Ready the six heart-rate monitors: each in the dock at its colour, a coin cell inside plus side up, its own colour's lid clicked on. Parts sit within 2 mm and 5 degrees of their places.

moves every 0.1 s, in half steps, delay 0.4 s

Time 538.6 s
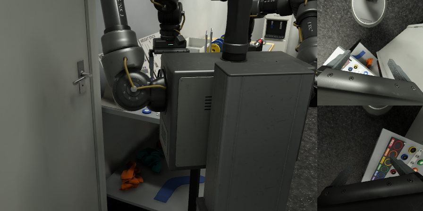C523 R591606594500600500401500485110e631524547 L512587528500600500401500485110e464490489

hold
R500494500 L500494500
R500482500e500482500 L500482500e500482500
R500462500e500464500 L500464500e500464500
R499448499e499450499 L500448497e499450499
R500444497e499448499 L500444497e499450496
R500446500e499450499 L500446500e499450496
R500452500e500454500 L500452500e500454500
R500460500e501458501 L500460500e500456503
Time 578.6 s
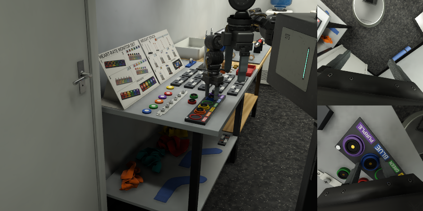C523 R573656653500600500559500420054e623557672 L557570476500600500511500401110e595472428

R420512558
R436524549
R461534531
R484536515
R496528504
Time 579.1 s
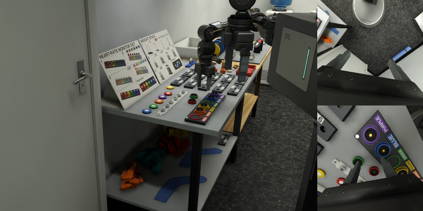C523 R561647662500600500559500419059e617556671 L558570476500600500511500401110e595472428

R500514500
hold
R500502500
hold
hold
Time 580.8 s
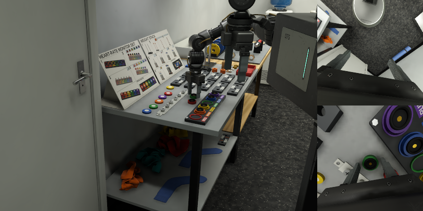C523 R552661669500600500559500419059e604559670 L557570476500600500511500401110e595472428

R500500497500500500460
R500500500500500500460
R500500500500500500490
R500500500500500500490
R500488500500500500490
R500468500
R503446492
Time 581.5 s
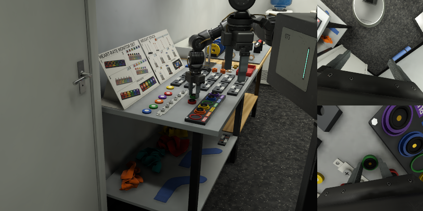C523 R552661669500600500559500420044e604559670 L557570476500600500511500401110e595472428

R512432478
R523438454
R535458426
R543482408e525502501
R547494401e517504501
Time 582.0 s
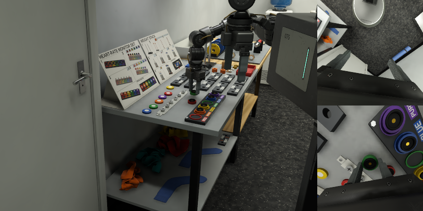C523 R552654668500600500559500419044e606558670 L557570476500600500511500401110e595472428

R544504407e504504499
R537510416e494500500
R529520437e487502498
R517528462e487504498
R508528482
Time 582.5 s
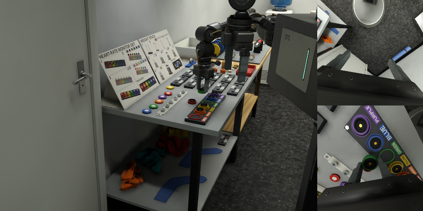C523 R562646649500600501559501420044e613557671 L557570476500600500511500401110e595473428

R503520494
hold
hold
R501500499
hold
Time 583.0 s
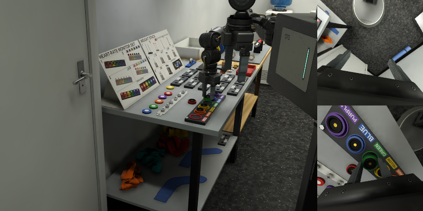C523 R567652638500600500559500420044e611558671 L557570476500600500511500401110e595473428

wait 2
R500508500
R500514500
R500518500
R499514499
R499512499
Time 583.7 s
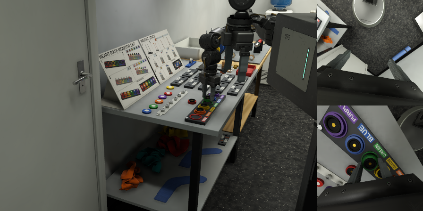C523 R567653638500600500559500419044e611558671 L557570476500600500511500401110e595473428

R500510500
R500508500
R500504500500500500510
hold
hold
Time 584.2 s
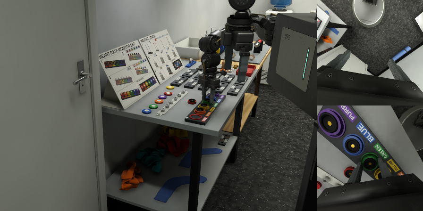C523 R567656638500600500559500420044e609558671 L557570476500600500511500401110e595473428

hold
R500498500
R500480500
R496462501500500500505
R480450511
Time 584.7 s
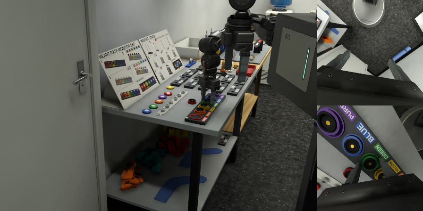C523 R567657638500600500559500420054e608558671 L557570476500600500511500401110e595473428

R461450520
R437466535
R424488541
R428510540
R442524532
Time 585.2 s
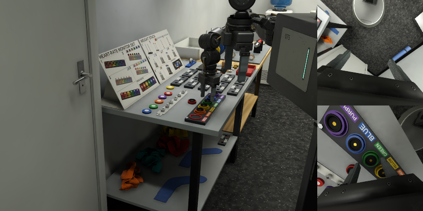C523 R565651639500600500559500420059e610558671 L558570476500600500511500401110e595473428

R465532519501500501500
R486534508
R499524501
R500514500
hold
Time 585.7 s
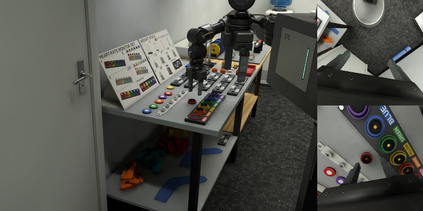C523 R550649647501600500559499420059e601558669 L557570476500600500511500401110e595473428

hold
hold
R501512501
R503522503
R503530503
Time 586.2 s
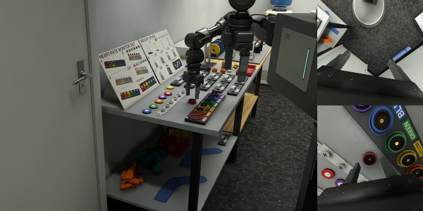C523 R548654649500600500559500420059e598559669 L557570476500600500511500401110e595473428

R501528501
R501520501
R500512500
hold
hold
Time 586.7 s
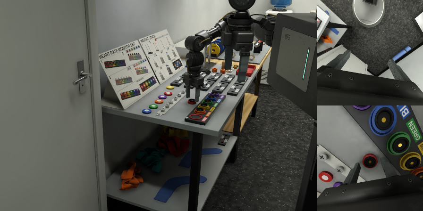C523 R548659649500600500559500420059e598560668 L557570476500600500511500401110e595473428

hold
R500500500500500500460
R500500500500500500460
R500500500500500500460
R500498500500500500460
R500498500500500500490
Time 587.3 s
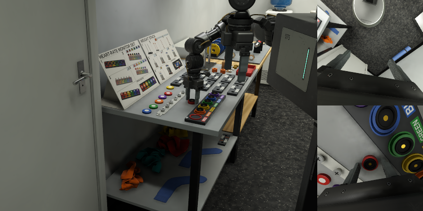C523 R548661649500600500559500420059e597561668 L557570476500600500511500401110e595473428

R500498500500500500490
R501488499500500500490
R501470499
R500448492
R501432477
R499436452
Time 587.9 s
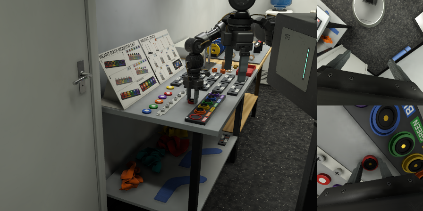C523 R548661649500600500559500420044e597561668 L557570476500600500511500401110e595473428

R497458423
R496482402e447496487
R495494392e433498481
R497498388e423498473
R498500390
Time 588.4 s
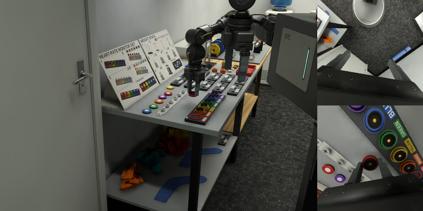C523 R548648643499600500559501420044e599558669 L558570476500600500511500401110e595473428

R498500390e411496460
R498500390e403486448 Le500500500
R498504401e404484441
R499510414e417494443
R499518435e441508457
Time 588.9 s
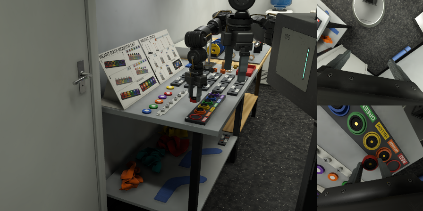C523 R547647617500600501559501420044e583558663 L557570476500600500511500401110e595472428

R500526462e463514469
R501526483
R500520497
hold
R500502500
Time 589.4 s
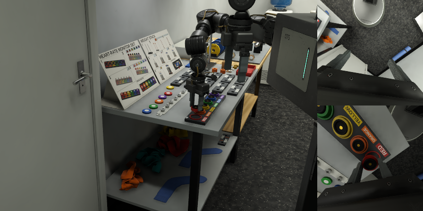C523 R547649596500600500559500420044e562557650 L557570476500600500511500401110e595472428

hold
hold
R500500500
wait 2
R500508500
R503514500
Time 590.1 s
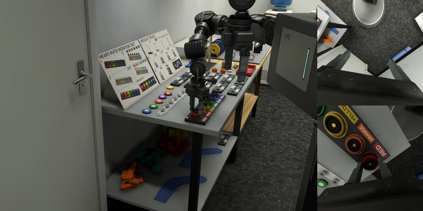C523 R547653595500600500559500420044e560559648 L557570476500600500511500401110e595472428

R503518500
R501516501
R500512500
R500510500
R500508500
R500506500500500500511
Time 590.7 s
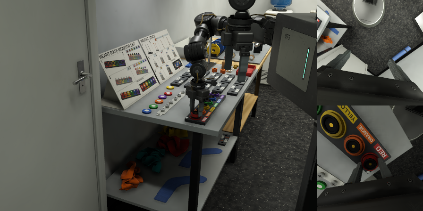C523 R547655595500600500559500420044e559561648 L557570476500600500511500401110e595472428

hold
hold
hold
R500496500
R500480500
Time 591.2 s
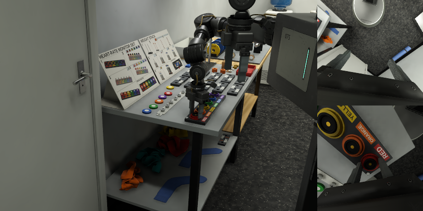C523 R547657595500600500559500420054e559562648 L557570476500600500511500401110e595472428

R494460503
R478448512
R457448524
R435466539
R418484549500500500482
R409496555
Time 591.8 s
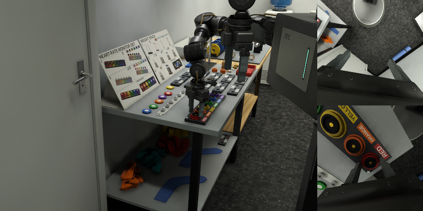C523 R547654595500600500559500420055e560560648 L557570476500600500511500401110e595472428

R406500555e490490493
R408500553e482488487
R410502553
R422510545
R439520537
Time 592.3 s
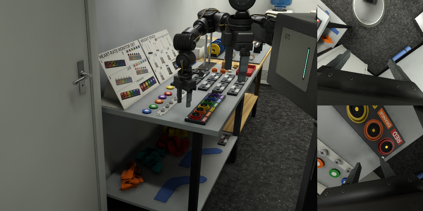C523 R531647604500600500559500420047e562556651 L557570476500600500511500401110e595472428

R462530524
R481534512
R496526501
R500514500
hold
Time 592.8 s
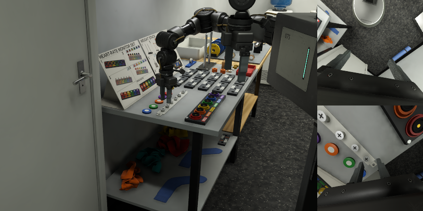C523 R510648616500600499560499420037e557555646 L557570476500600500511500401110e595472428

hold
hold
R503510500
R504520499
R504528499
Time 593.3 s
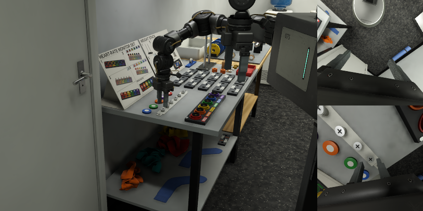C523 R508654618500600500559500420037e556558645 L557570476500600500511500401110e595472428

R501524499
R501518499
R501510499
R500504500
hold
hold
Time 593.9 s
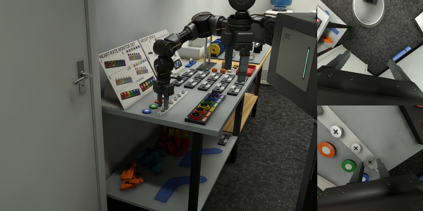C523 R509658617500600500559500420037e555560644 L557570476500600500511500401110e595472428

R500500500500500500479
hold
hold
hold
hold
hold
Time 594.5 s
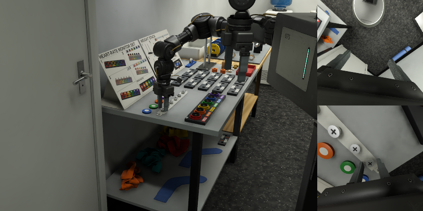C523 R509660618500600500559500420037e555561644 L557570476500600500511500401110e595472428

R501496499
R501476499500500500490
R507452496
R526436484
R552438468e523466522 Le500502500
R577458453e526476522
R595480444e522490521
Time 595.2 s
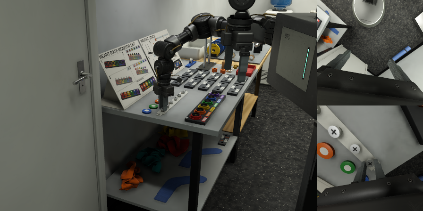C523 R509658617500600500559500420023e555560644 L557570476500600500511500401110e595472428

R606496437e515502513 Le501500499
R606502434
R598504441
R584502449
R565512461
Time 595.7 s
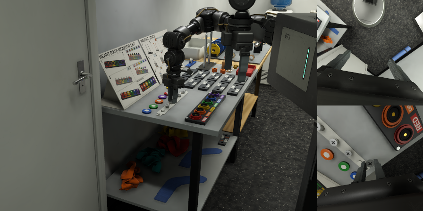C523 R522646609499600500559501420023e561554650 L558570476500600500511500401110e594472428

R542518475
R520516487
R506510495
hold
hold
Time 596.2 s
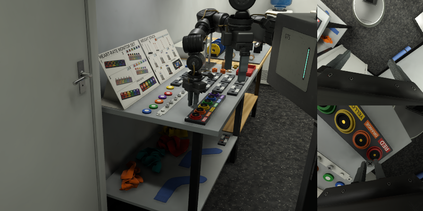C523 R544647596499600500559501420023e561556650 L558570476500600500511500401110e595472427

R500500500
hold
hold
R501510501
R503520503
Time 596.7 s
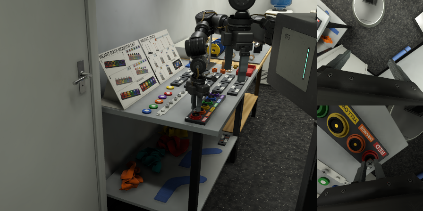C523 R547650594500600500559500420023e560558649 L557570476500600500511500401110e595472427

R504522502
R501518501
R500512500
R500506500500500500510
R501502499500500500509
hold
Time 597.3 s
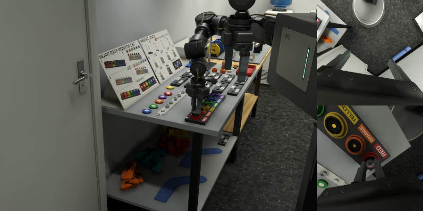C523 R547653595500600500559500420023e560560649 L557570476500600500511500401110e595472427

hold
R499498501
R497482503
R491464508500500500505
R475458526
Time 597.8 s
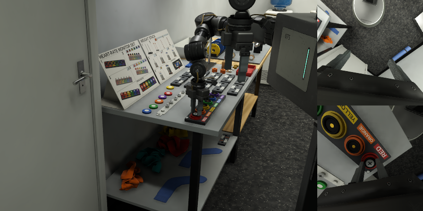C523 R547654595500600500559500420032e560561648 L557570476500600500511500401110e595472427

R457466548e525474524
R441482566e530478524
R431494575
R428500578
R426500579
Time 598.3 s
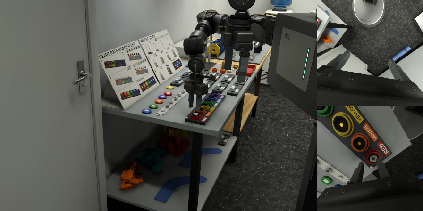C523 R544648598500600500560500420037e562558650 L557570476500600500511500401110e595472427

R428498578
R429500577
R440510567
R451522553
R471530533
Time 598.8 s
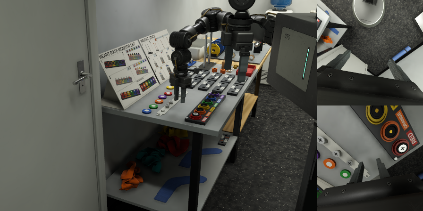C523 R527647617500600499559499420037e568555655 L557570476500600500511500401110e595472427

R484532515
R496524504
R500514500
hold
R500502500
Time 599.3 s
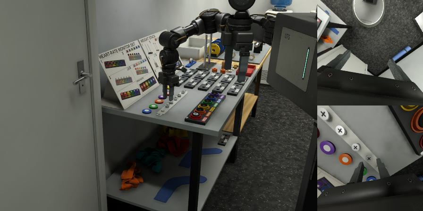C523 R515651630500600500559499420037e565556653 L557570476500600500511500401110e595472427

hold
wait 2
R499508499
R497518500
R497526500
R500524500e492502494
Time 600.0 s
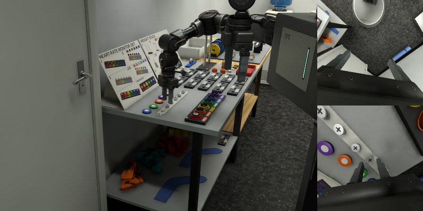C523 R514654630500600500559500420037e565558652 L557570476500600500511500401110e595472428

R501518499e493502496
R500510500
hold
hold
hold
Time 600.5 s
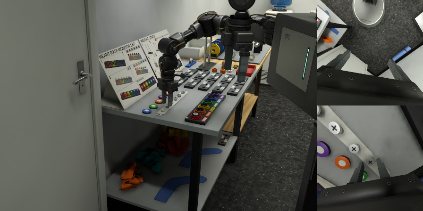C523 R514659630500600500559500420037e563560651 L557570476500600500511500401110e595472428

R501500499500500500479
hold
hold
hold
hold
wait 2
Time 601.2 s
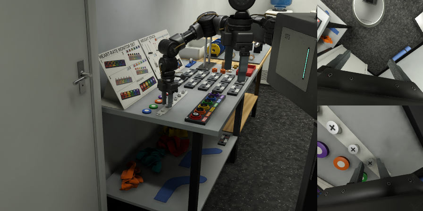C523 R514660630500600500559500420037e563560651 L557570476500600500511500401110e595472428

hold
R500486500
R503464500500500500490
R516444491
R539434477
R569446463
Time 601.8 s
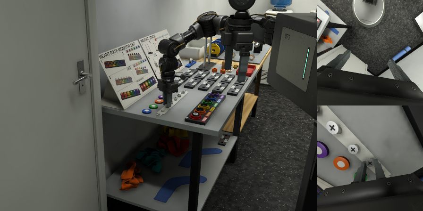C523 R514659630500600500559500420023e563560651 L557570476500600500511500401110e595472428

R591470451
R605492443
R610500442
R605502443e522502515
R594502448e510500507
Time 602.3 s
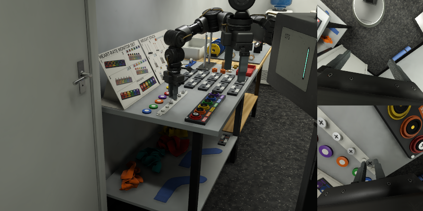C523 R523647625499600500559501420023e569555655 L557570476500600500511500401110e595472428

R576508459
R555516471
R533518483
R514514492
hold
